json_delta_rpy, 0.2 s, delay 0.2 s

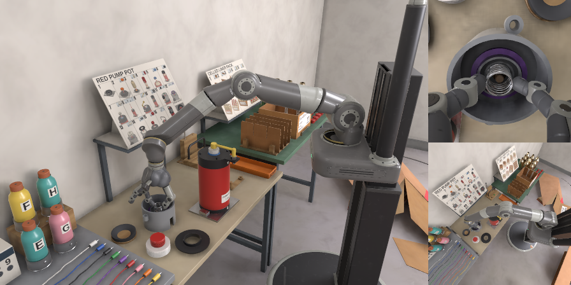R 755 177 92, 4 -1 -100, 98 -20 4, 33, tips 0 -30 176, 30 109 169, 0 27 178, -30 108 170. Base. Camera 287 1308 930, 18 -89 -42, -98 -20 -1

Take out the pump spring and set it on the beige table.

{"arm": {"position": {"x": 0.1, "y": 0.1, "z": 14.7}, "grip": 0.12, "index": {"index_x": 0.0, "index_y": -3.5, "index_z": 2.2}, "ring": {"ring_x": 0.0, "ring_y": -1.6, "ring_z": 0.8}}}
